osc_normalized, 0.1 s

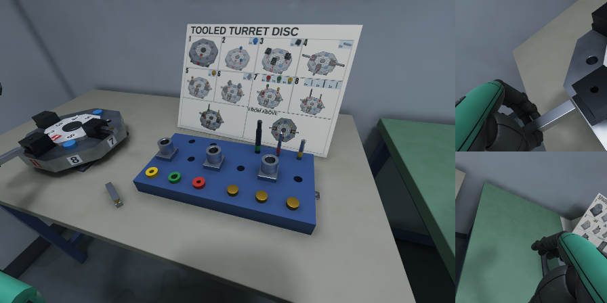R 372 -400 307, 0 1 -100, 90 -43 0, 96, tips 15 -12 123, 21 106 124, 4 106 125, -13 107 122, -28 104 102. L 311 719 74, 5 2 -100, 0 -100 -2, 10, tips 15 -34 124, 23 -59 125, 6 -59 125, -10 -43 56, -22 -41 51. Base. Head 17 32. Camera 154 27 383, 72 25 -65, 29 -96 -5

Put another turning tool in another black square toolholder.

[0.000, 0.000, 0.000, 0.000, 0.000, 0.000, -1.00, 0.000, 0.000, 0.000, 0.000, 0.000, 0.000, 0.000, 0.000, 0.000, 0.000, 0.000, 0.000, 0.000, 0.000, 0.000, 0.012, -0.001, -0.002, 0.007, 0.019, 0.000, 1.00, 0.000, 0.000, 0.000, 0.000, 0.000, 0.000, 0.000, 0.000, 0.000, 0.000, 0.000, 0.000, 0.000, 0.000, 0.000, 0.000, 0.000, 0.000, 0.000, 0.000]
